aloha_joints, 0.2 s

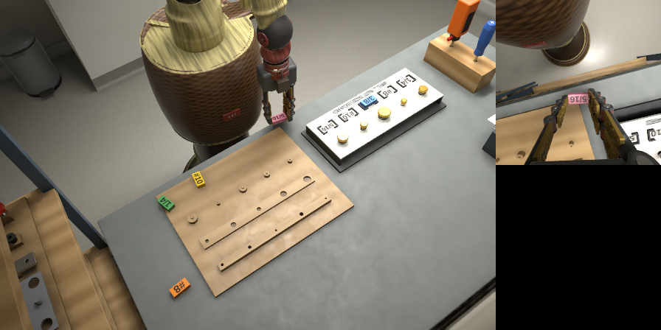R joints -17 2 36 127 0 15 24, 342 94 49, 0 0 -100, 12 99 0, 43. Torso joints 261. Base. Camera 1026 -256 891, -55 19 -81, 45 89 -9
[-0.292, 0.029, 0.633, 2.223, -0.008, 0.254, 0.418, 0.32, 0.261, 0.000, 0.000, 0.000]

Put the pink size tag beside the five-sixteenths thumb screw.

[-0.336, 0.009, 0.609, 2.209, -0.091, 0.286, 0.506, 0.26, 0.261, 0.000, 0.000, 0.000]
